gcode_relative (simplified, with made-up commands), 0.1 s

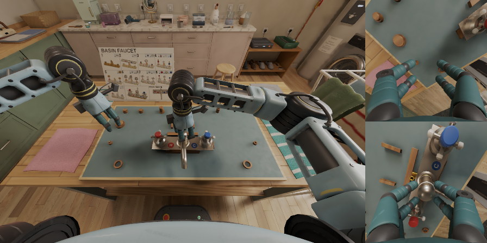R 399 -1 123, 0 -1 -100, -94 -33 1, 30, tips 19 -23 131, 19 23 131, -19 23 131, -19 -23 131. L 420 279 172, 0 0 -100, -63 -78 0, 40, tips 18 28 132, 19 -28 131, -19 -28 131, -19 28 131. Base. Head 0 51. Camera 130 1 535, 63 0 -78, 0 -100 0

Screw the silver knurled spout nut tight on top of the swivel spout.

T1 G91 G1 X0.0 Y0.0 Z0.0 A0.5 B0.1 C12.0 S30.0
